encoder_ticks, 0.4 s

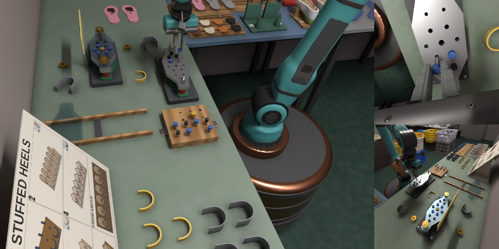R joints 13 -19 125 0 74 73, 439 -89 884, 0 0 -100, 100 6 0, 14. Camera 650 865 1512, -19 -67 -72, -98 20 7
2198,1831,3472,2048,2888,2880,14

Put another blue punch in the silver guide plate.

2197,1841,3506,2048,2844,2881,11
